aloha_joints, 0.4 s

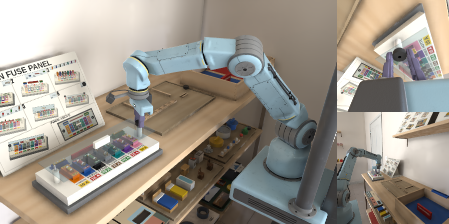R joints -66 39 -44 81 4 84 113, 490 369 108, 1 1 -100, -89 46 0, 27. Torso joints 424. Base. Camera -170 1140 677, 50 -73 -47, -80 -59 5
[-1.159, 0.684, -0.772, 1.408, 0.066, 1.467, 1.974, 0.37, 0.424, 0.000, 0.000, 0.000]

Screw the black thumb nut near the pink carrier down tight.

[-1.236, 0.718, -0.917, 1.440, 0.149, 1.496, 2.359, 0.01, 0.424, 0.000, 0.000, 0.000]
